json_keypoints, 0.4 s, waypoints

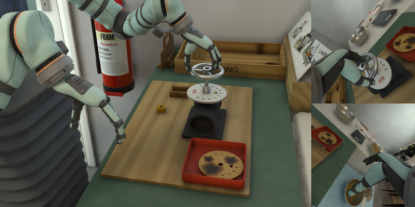R 428 -178 236, 0 0 -100, 100 0 0, 81, tips 13 -10 103, 18 89 104, 3 90 105. L 512 220 192, 0 3 -100, -99 -12 -1, 50, tips 12 -6 105, 18 -69 105, 3 -69 105. Base. Camera 742 -618 599, -35 79 -51, 92 38 -5
{"right": {"points": [427.9, -177.8, 356.1, 377.3, -177.9, 236.2, 477.9, -177.9, 236.0], "thumb": [12.6, -10.3, 103.3], "index": [17.8, 89.0, 104.3], "middle": [3.4, 89.6, 105.3]}, "left": {"points": [511.2, 216.3, 312.0, 476.8, 216.0, 191.8, 546.6, 224.2, 192.3], "thumb": [12.1, -6.1, 104.6], "index": [17.9, -68.6, 105.4], "middle": [2.8, -69.2, 105.5]}, "base": [0.0, 0.0, 0.000]}

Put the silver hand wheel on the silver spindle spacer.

{"right": {"points": [428.0, -177.6, 356.1, 377.4, -177.8, 236.2, 478.0, -177.8, 236.0]}, "left": {"points": [511.1, 216.7, 289.8, 484.3, 217.6, 169.6, 539.1, 224.1, 170.1], "thumb": [13.0, -27.9, 101.8], "index": [17.1, -54.5, 103.4], "middle": [3.3, -61.0, 104.0]}}
